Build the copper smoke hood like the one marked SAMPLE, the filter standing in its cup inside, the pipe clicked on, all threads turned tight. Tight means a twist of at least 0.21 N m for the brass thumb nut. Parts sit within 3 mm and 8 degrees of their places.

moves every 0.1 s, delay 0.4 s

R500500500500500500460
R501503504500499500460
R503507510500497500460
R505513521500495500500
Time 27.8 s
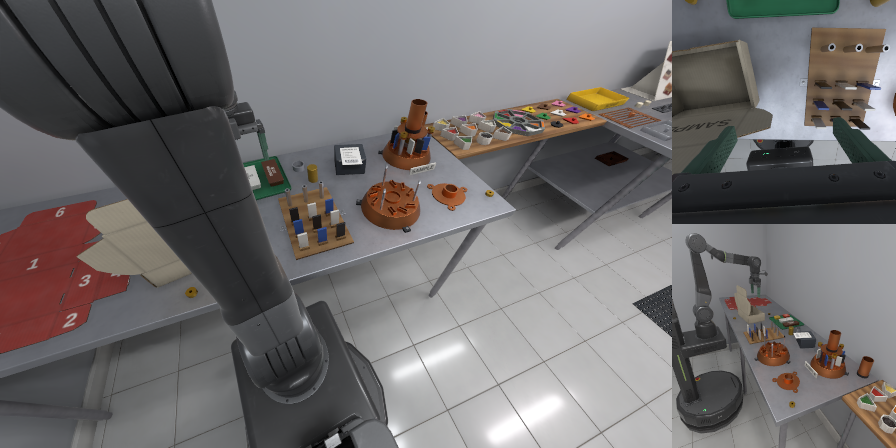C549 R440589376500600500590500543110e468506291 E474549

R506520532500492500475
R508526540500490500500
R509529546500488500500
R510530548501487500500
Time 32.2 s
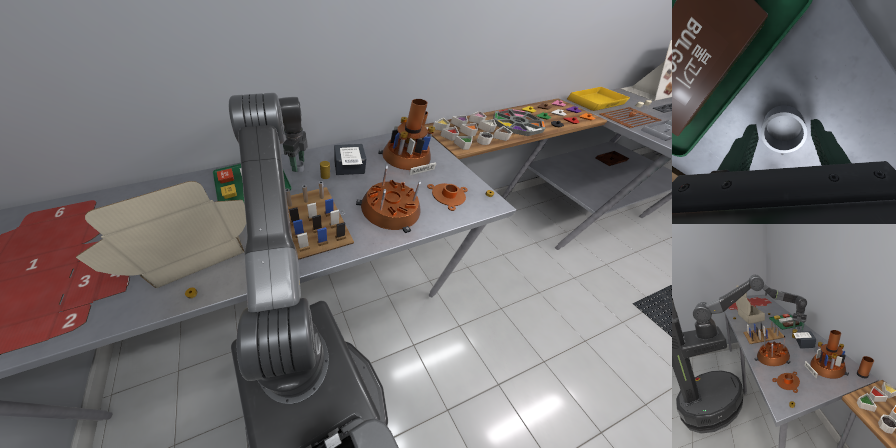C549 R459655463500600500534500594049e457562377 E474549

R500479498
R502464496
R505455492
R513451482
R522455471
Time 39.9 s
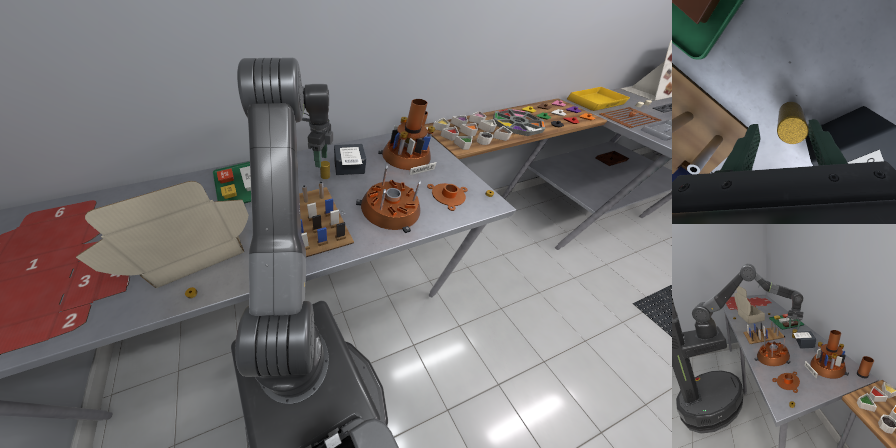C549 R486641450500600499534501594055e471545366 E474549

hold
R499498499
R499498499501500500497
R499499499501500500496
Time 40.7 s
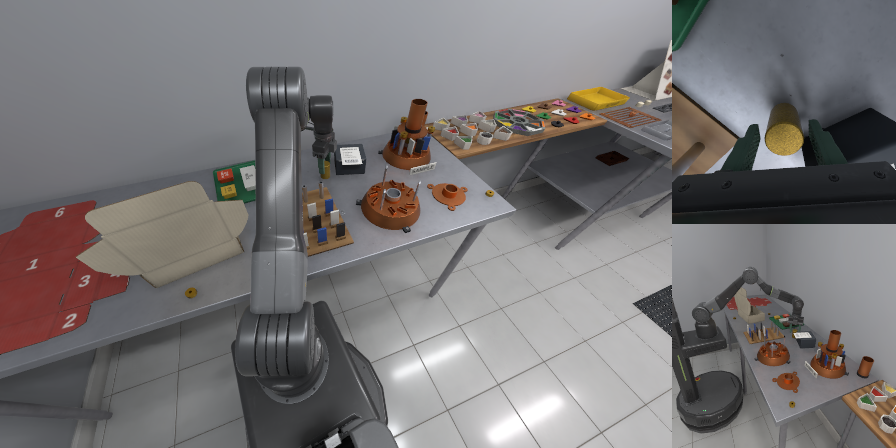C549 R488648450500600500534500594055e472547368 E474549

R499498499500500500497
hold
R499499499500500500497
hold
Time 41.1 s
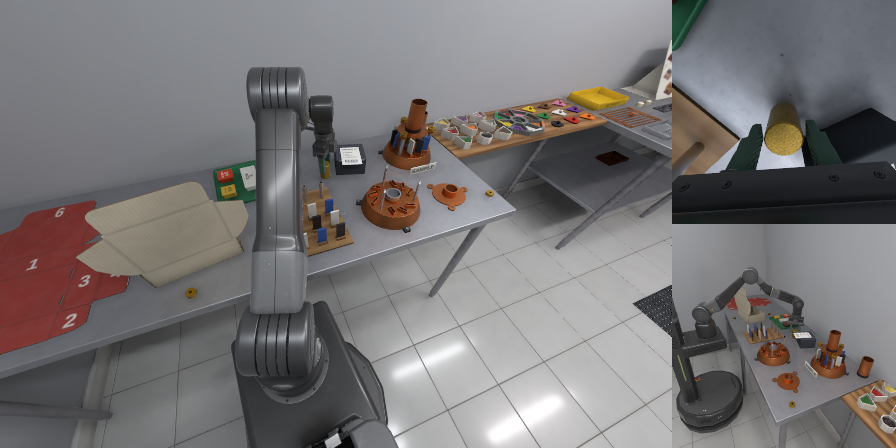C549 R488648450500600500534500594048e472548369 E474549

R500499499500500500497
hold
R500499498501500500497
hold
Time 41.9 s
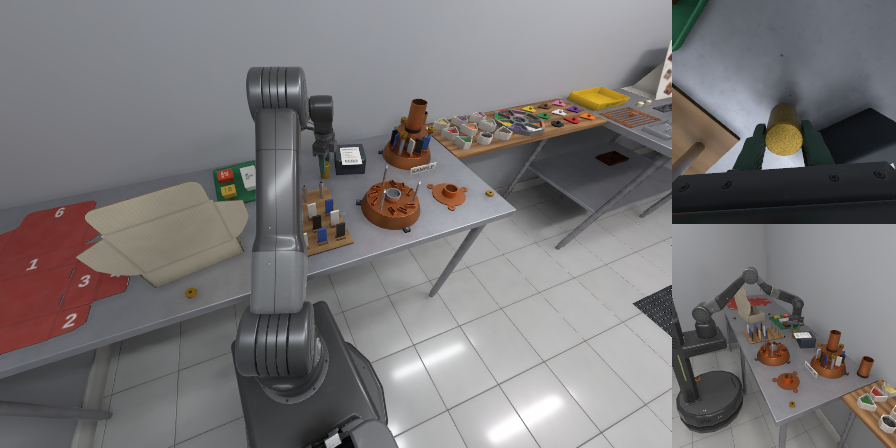C549 R488648450500600500534500594039e472548368 E474549

hold
hold
hold
hold
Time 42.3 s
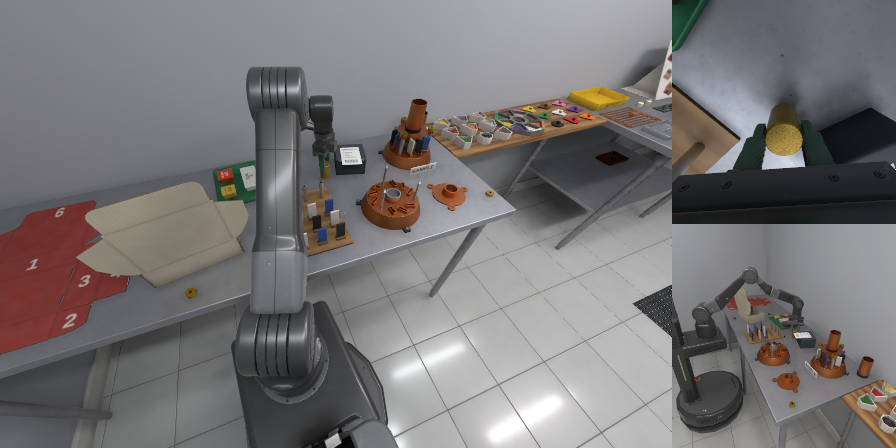C549 R488648450500600500534500594039e472548369 E474549

hold
R499491499
R500480499
R500466498
R502456496
R510450491
R519450485
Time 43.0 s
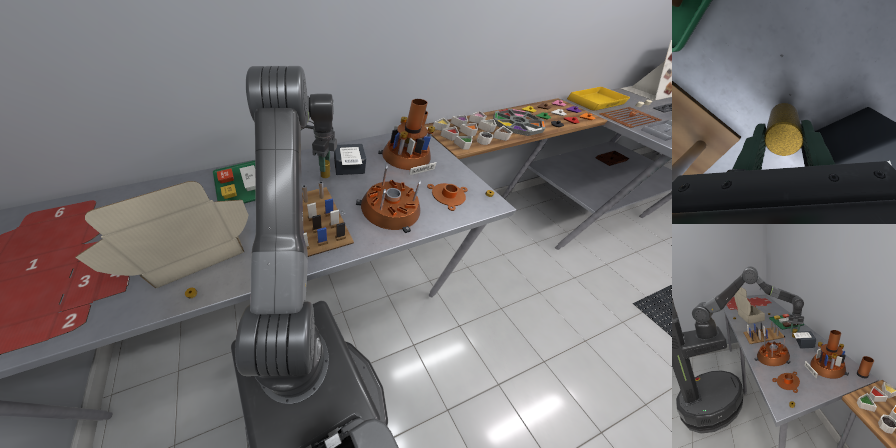C549 R488646450500600500534500594039e472547368 E474549

R530460477
R539473470
R544486466
R546494465
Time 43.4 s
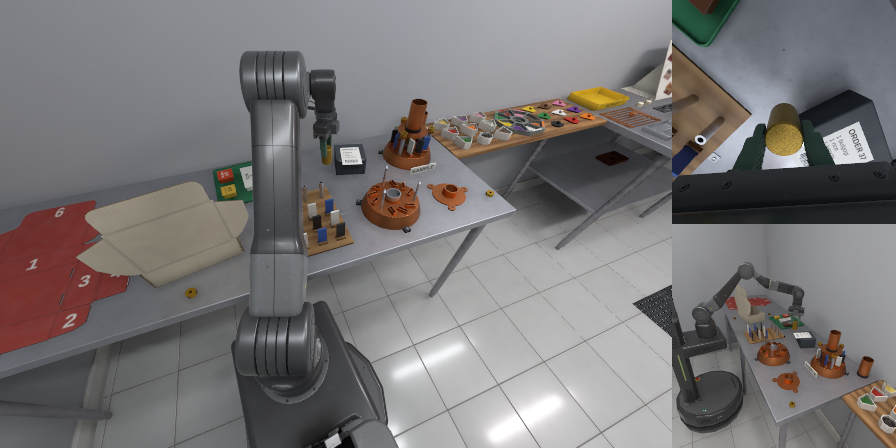C549 R491627448500600500534500594039e473540362 E474549

R547498464
R547499464
R547498464
R546498464
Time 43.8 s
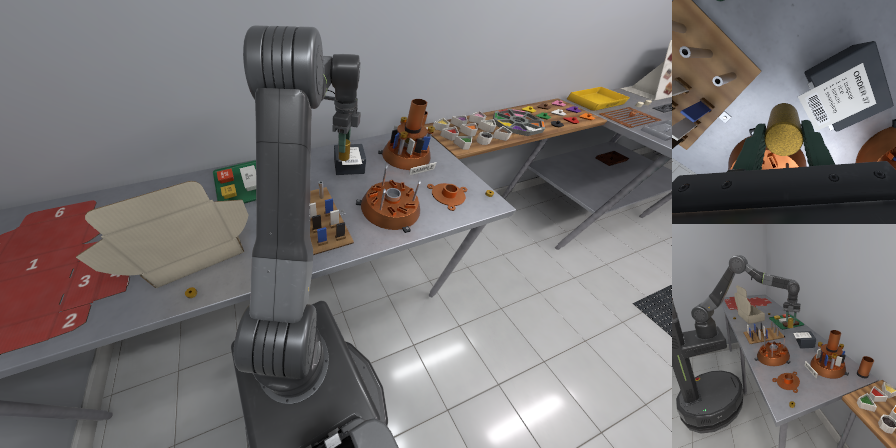C549 R508617435499600500534500594039e480531352 E474549

R545499465
R542501467
R533511474
R522519482
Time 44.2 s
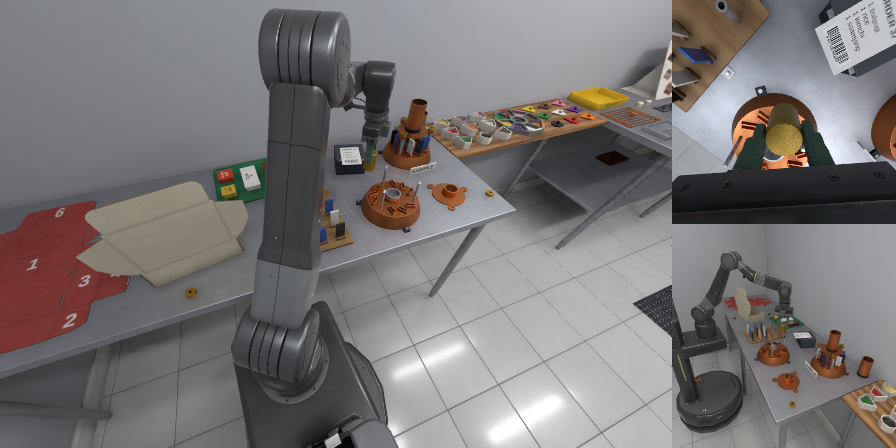C549 R531616418499600500534500594039e490524341 E474549

R511521491
R503516497
R499509499
hold
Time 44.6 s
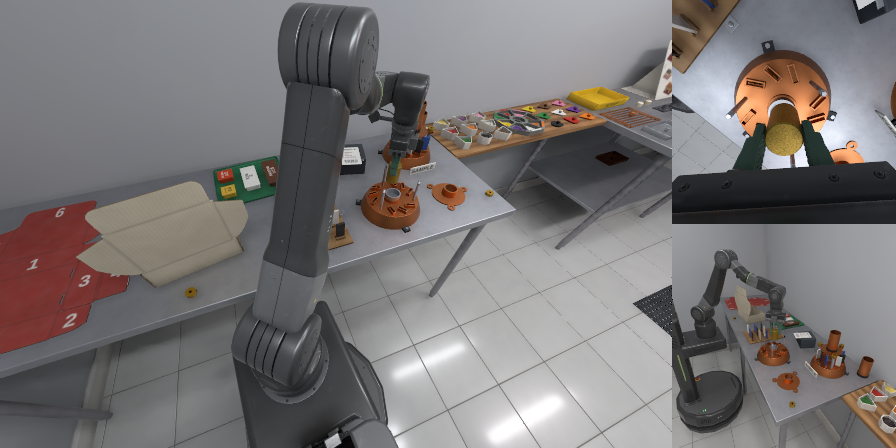C549 R545620407499600500534500594039e495523338 E474549

hold
hold
R499505499
R499510499
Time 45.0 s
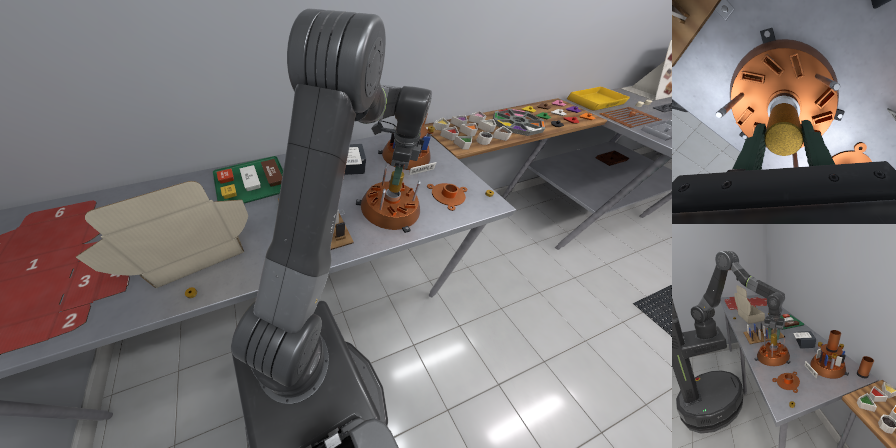C549 R547626406500600500534500594039e498525339 E474549

R499511499
R499508499
R499507499
R500507499
R500510499
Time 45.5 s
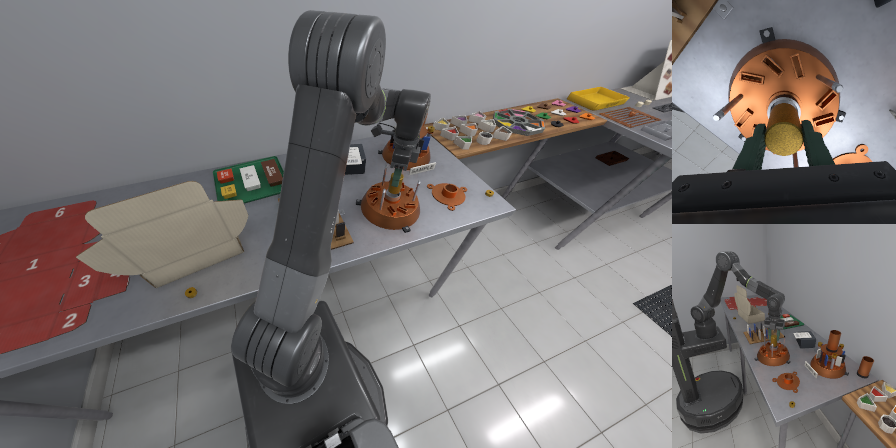C549 R547628406500600500534500594039e498525340 E474549

R500511499
R499507499
hold
hold
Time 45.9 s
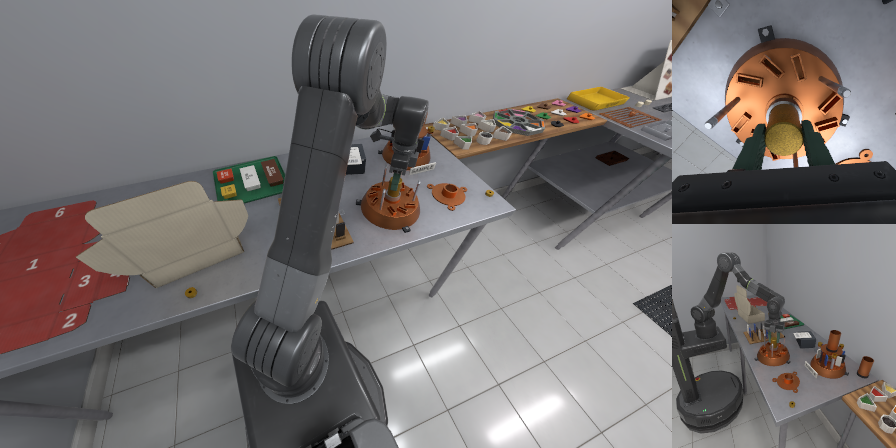C549 R547632406500600500534500594039e499527341 E474549

R499500499500500500510
R499500499500500500509
hold
R500499499
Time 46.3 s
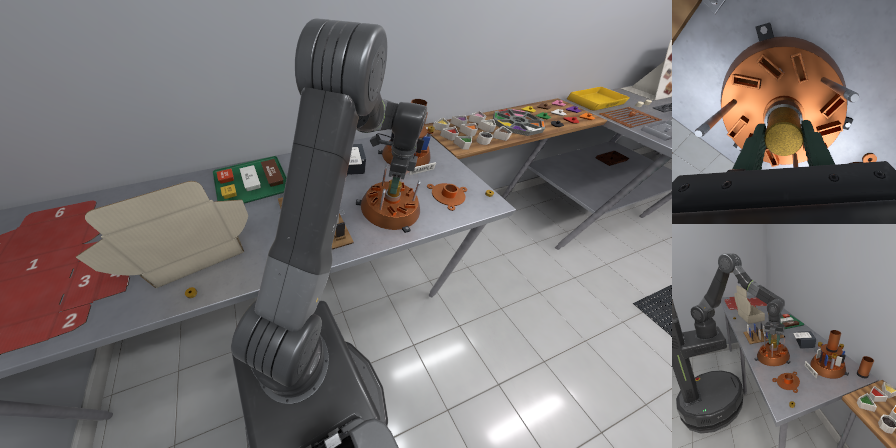C549 R547635406500600500534500594039e499528343 E474549

hold
hold
hold
hold
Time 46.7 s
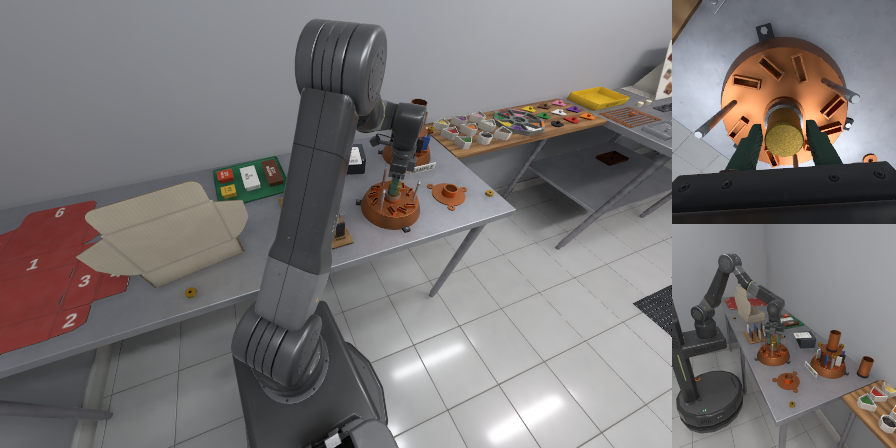C549 R547636406500600500534500594049e499528343 E474549

hold
R499491499
R498482499
R494474500
R487471501500500500484
R474481503
R461494506
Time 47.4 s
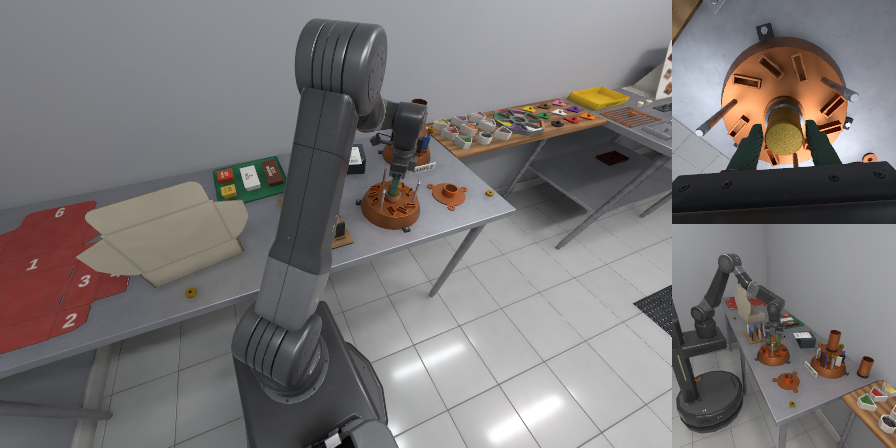C549 R547634406500600500534500594048e499527342 E474549

R450502508
R445505509
R443507509
R444508509
